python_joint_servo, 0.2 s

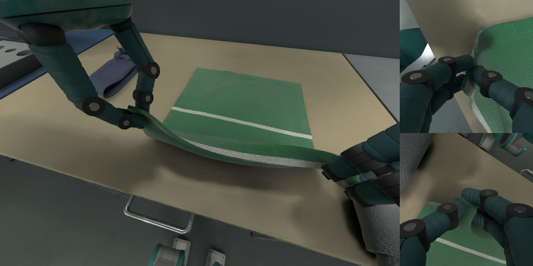R joints 67 58 -64 139 80 -86 -30, 259 -119 239, -9 12 -99, -54 83 15, 0, tips 0 -6 146, 12 3 146, -12 7 147. L joints 68 60 -62 136 -95 86 69, 273 132 250, -12 -12 -99, 94 -33 -8, 0, tips 0 12 145, 12 -1 147, -12 -3 147. Torso joints 477. Base. Head 15 54. Camera 179 19 372, 57 15 -81, 26 -97 0
right.servo_j([1.166, 1.004, -1.114, 2.428, 1.402, -1.505, -0.525])
right.gripper.move(0.000)
right.move_thumb(0.000, -0.006, 0.146)
right.move_index(0.012, 0.003, 0.146)
right.move_middle(-0.012, 0.007, 0.147)
left.servo_j([1.186, 1.054, -1.086, 2.378, -1.650, 1.499, 1.207])
left.gripper.move(0.000)
left.move_thumb(0.000, 0.012, 0.145)
left.move_index(0.012, -0.001, 0.147)
left.move_middle(-0.012, -0.003, 0.147)
torso.move(0.477)
base.move(0.000, 0.000, 0.000)
head.move(0.261, 0.941)

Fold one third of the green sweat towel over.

right.servo_j([1.194, 1.002, -1.106, 2.388, 1.401, -1.522, -0.537])
right.move_thumb(0.000, 0.017, 0.132)
right.move_index(0.012, -0.013, 0.137)
right.move_middle(-0.012, -0.013, 0.138)
left.servo_j([1.214, 1.021, -1.097, 2.278, -1.679, 1.516, 1.127])
left.move_thumb(0.000, 0.001, 0.140)
left.move_index(0.012, 0.008, 0.143)
left.move_middle(-0.012, 0.004, 0.143)
head.move(0.261, 0.940)
